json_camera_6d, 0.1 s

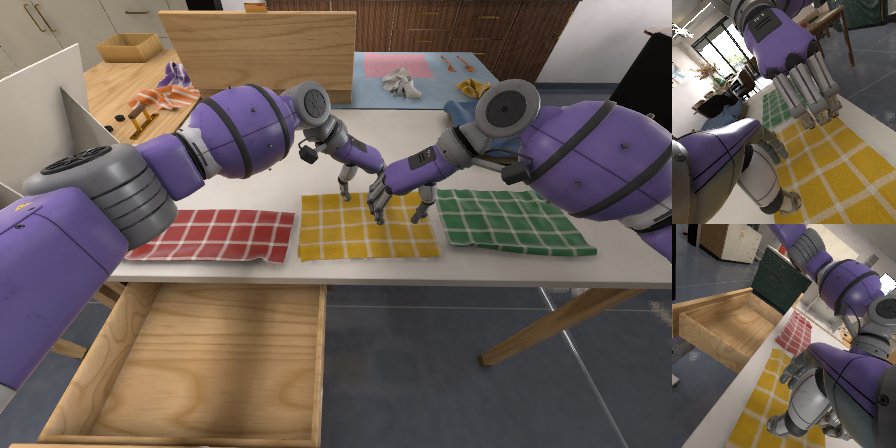R 114 -13 478, -2 64 76, -100 -4 0, 49, tips 15 15 125, 21 78 126, 4 78 126, -13 80 122. L 59 -64 569, 4 65 76, -100 9 -3, 50, tips 15 -14 124, 21 -79 125, 4 -80 125, -13 -80 121. Base. Head 0 50. Camera 1252, 0 -64 -77
{"right": {"position": [0.114, -0.013, 0.478], "rotation": [-0.029, 0.764, -0.644, -0.999, -0.035, 0.003], "gripper": 0.049, "thumb": [0.015, 0.015, 0.125], "index": [0.021, 0.078, 0.126], "middle": [0.004, 0.078, 0.126], "ring": [-0.013, 0.080, 0.122]}, "left": {"position": [0.059, -0.064, 0.569], "rotation": [0.089, 0.758, -0.646, -0.995, 0.092, -0.029], "gripper": 0.050, "thumb": [0.015, -0.014, 0.124], "index": [0.021, -0.079, 0.125], "middle": [0.004, -0.080, 0.125], "ring": [-0.013, -0.080, 0.121]}, "base": [0.000, 0.000, 0.000], "head": [-0.002, 0.872]}

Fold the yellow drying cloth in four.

{"right": {"position": [0.107, -0.012, 0.479], "rotation": [-0.004, 0.765, -0.644, -1.000, -0.011, -0.008], "gripper": 0.049, "thumb": [0.015, 0.015, 0.125], "index": [0.021, 0.078, 0.126], "middle": [0.004, 0.079, 0.126], "ring": [-0.013, 0.080, 0.122]}, "left": {"position": [0.072, -0.062, 0.577], "rotation": [0.016, 0.764, -0.645, -1.000, 0.022, 0.002], "gripper": 0.053, "thumb": [0.015, -0.013, 0.124], "index": [0.021, -0.081, 0.125], "middle": [0.004, -0.081, 0.125], "ring": [-0.013, -0.081, 0.122]}, "base": [0.000, 0.000, 0.000], "head": [0.000, 0.869]}
